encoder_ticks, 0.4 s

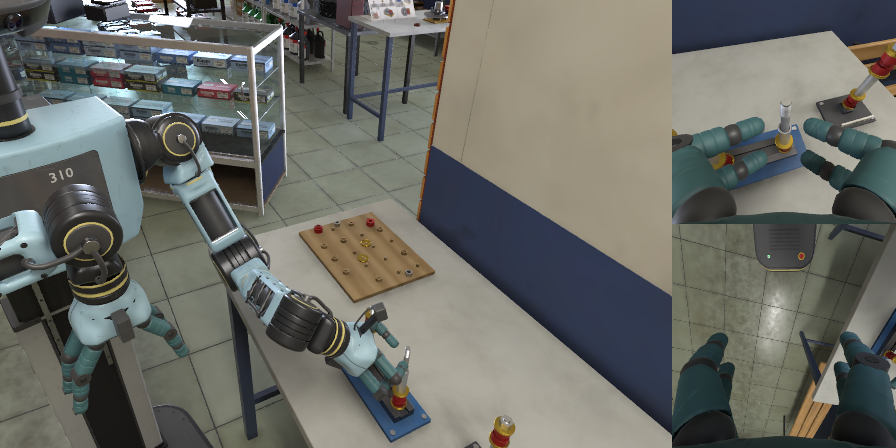R joints 100 19 -83 99 101 -98 -9, 412 -8 292, 0 0 -100, 0 100 0, 112, tips 19 -66 131, 19 66 131, -19 66 131, -19 -66 131. L joints 22 12 -14 96 -34 -95 153, 567 364 143, 40 69 -60, 87 -50 0, 33, tips 19 24 109, 19 -25 110, -19 -24 109, -19 24 110. Torso joints 788. Base. Camera 883 -94 802, -60 57 -57, 67 74 3
3182,2269,1102,3174,3193,927,1944,112,19,-66,131,19,66,131,-19,66,131,-19,-66,131,2300,2183,1884,3142,1666,971,3790,33,19,24,109,19,-25,110,-19,-24,109,-19,24,110,788,0,0,2048

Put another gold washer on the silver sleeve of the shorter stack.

3182,2268,1103,3173,3193,927,1945,112,19,-66,131,19,66,131,-19,66,131,-19,-66,131,2154,2084,2028,3455,1573,885,3570,33,19,24,109,19,-25,110,-19,-24,110,-19,24,110,787,0,0,2048
